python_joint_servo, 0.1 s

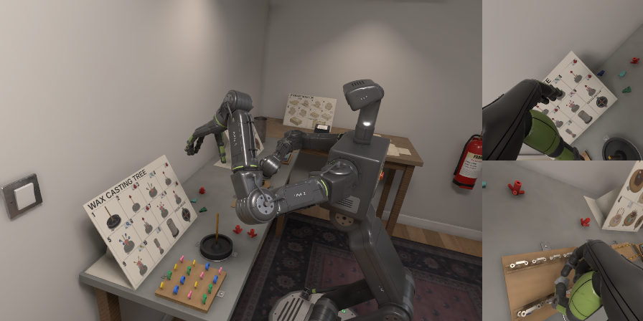R joints 81 3 -96 100 50 -108 127, 430 42 47, 1 1 -100, 85 -52 0, 4, tips 18 32 107, 18 59 109, 7 45 63, -10 43 56, -22 42 51. L joints 83 67 -31 105 77 -110 27, 425 390 360, 1 0 -100, -100 -1 -1, 96, tips 15 12 123, 21 -106 124, 4 -106 125, -13 -107 122, -28 -104 102. Torso joints 418. Base. Camera -108 1107 736, 45 -80 -40, -85 -52 7
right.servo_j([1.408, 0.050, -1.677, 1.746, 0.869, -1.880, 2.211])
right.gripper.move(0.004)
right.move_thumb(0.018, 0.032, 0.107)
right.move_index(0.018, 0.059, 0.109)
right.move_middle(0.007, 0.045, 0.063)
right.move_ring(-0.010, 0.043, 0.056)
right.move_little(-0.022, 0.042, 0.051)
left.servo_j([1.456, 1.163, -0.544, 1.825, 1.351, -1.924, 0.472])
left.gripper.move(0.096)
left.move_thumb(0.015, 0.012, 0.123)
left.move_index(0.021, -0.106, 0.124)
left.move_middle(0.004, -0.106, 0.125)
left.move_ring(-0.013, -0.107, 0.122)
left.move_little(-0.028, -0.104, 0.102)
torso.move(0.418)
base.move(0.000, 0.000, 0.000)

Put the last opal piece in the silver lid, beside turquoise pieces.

right.servo_j([1.514, 0.138, -1.773, 1.777, 1.023, -1.841, 2.378])
right.gripper.move(0.000)
right.move_thumb(0.018, 0.038, 0.103)
right.move_index(0.019, 0.051, 0.105)
right.move_middle(0.007, 0.046, 0.062)
right.move_ring(-0.010, 0.042, 0.056)
right.move_little(-0.022, 0.041, 0.051)
left.servo_j([1.455, 1.164, -0.543, 1.824, 1.351, -1.924, 0.471])
